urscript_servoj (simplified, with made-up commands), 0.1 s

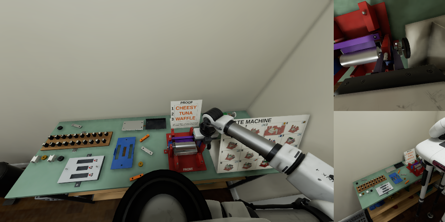R joints 102 98 -101 132 -92 77 29, 526 -217 84, 1 -1 -100, 1 -100 1, 21. Torso joints 665. Base. Camera 249 -6 657, 68 -5 -73, -8 -100 0
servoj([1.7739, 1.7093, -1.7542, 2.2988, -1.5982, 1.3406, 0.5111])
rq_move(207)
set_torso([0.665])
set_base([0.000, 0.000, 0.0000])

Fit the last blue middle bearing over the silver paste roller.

servoj([1.7744, 1.7103, -1.7535, 2.2998, -1.5975, 1.3407, 0.5114])
rq_move(172)
